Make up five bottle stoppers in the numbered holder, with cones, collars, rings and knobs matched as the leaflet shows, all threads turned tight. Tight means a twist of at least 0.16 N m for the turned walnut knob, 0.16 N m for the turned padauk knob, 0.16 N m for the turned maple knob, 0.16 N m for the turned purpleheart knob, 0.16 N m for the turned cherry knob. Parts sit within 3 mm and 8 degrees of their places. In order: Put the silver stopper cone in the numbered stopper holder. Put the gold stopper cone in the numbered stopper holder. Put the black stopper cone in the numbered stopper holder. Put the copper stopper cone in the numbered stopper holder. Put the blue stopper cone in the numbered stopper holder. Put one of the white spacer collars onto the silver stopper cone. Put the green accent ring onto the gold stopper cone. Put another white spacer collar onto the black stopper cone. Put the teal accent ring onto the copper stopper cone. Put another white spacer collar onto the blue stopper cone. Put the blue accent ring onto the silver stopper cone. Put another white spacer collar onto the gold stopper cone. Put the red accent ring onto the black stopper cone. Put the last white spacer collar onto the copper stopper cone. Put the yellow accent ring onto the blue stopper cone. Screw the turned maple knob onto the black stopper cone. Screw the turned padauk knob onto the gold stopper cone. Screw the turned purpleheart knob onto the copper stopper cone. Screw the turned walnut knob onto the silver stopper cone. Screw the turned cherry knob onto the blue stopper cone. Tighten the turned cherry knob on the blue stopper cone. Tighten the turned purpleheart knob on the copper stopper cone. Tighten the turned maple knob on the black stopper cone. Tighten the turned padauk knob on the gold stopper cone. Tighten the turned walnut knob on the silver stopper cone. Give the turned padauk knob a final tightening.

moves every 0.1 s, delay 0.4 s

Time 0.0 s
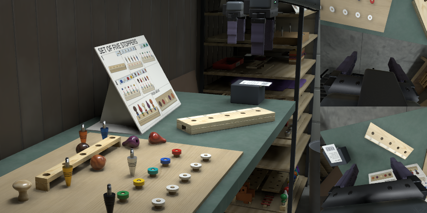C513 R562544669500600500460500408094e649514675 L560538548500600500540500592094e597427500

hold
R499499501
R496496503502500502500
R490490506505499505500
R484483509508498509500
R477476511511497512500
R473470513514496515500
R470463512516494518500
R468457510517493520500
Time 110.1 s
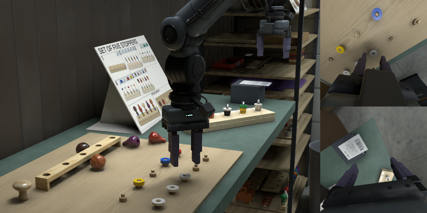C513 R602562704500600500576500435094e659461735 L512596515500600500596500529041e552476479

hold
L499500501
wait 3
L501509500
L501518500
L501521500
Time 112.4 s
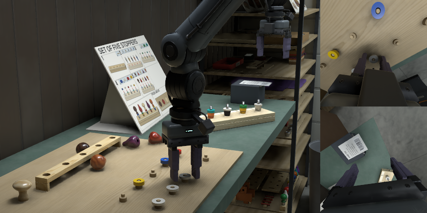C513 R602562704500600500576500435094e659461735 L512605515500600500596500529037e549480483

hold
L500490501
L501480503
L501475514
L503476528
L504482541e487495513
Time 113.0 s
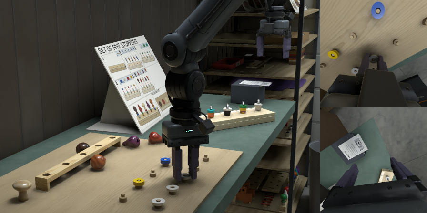C513 R602562704500600500576500435094e659461735 L512605515500600500596500529026e549480483

L505490549e480497522
L505493553
L506494553
L506494552
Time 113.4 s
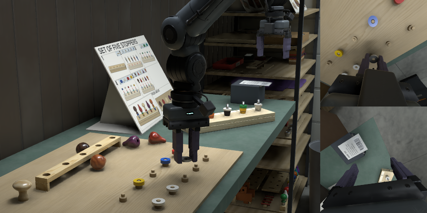C513 R602562704500600500576500435094e659461735 L513595522500600500596500529026e551476481

L506494552
L506494553e480503539
L506494553e481501542
L505493553
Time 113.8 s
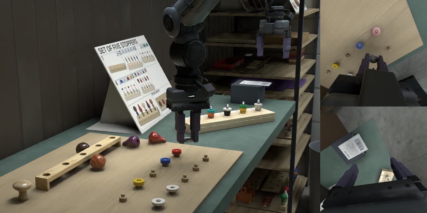C513 R601562704500600500576500435094e659461735 L515591544500600500596500529026e542477492

L505493552
L505494552
L505493552
L506493553e494501546
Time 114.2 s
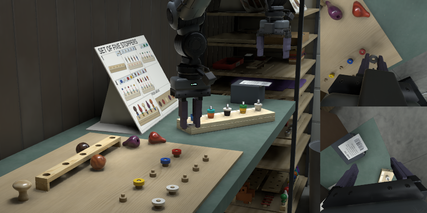C513 R602562704500600500576500435094e659461735 L518589568500600500596500529026e533478509

L506494552e496499550
L505493552
L505493551
L505494547
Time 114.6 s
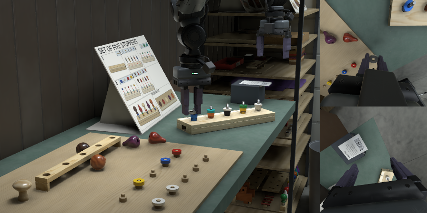C513 R602562704500600500576500435094e659461735 L520585591500600500596500529026e528480528

L505496540
L503502528
L501508514
L500507505
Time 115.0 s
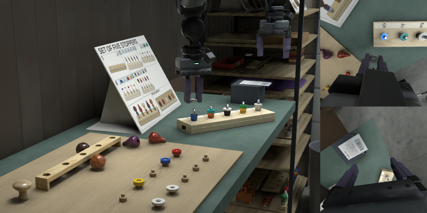C513 R601562704500600500576500435094e659461735 L523583614500600500596500529026e528480549

L500503501
hold
hold
L500509499
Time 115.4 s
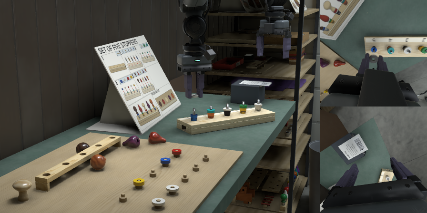C513 R602562704500600500576500435094e659461735 L524583627500600500596500529026e531482562

L501517499
L502518499
L500515499
L499513499
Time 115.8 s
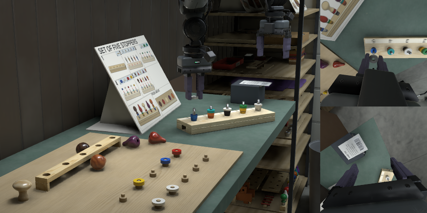C513 R601562704500600500576500435094e660461735 L524584627500600500596500529026e531483562

L500512500
L500512500e503505505
L500511500e502503505
L500509500
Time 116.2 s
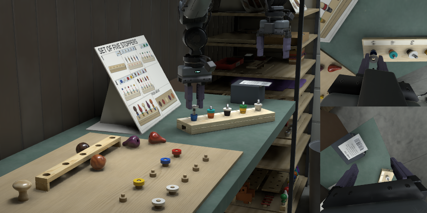C513 R602562704500600500576500435094e660461735 L525592627500600500596500529026e532487563

hold
L500500500
hold
L500500500500500500512
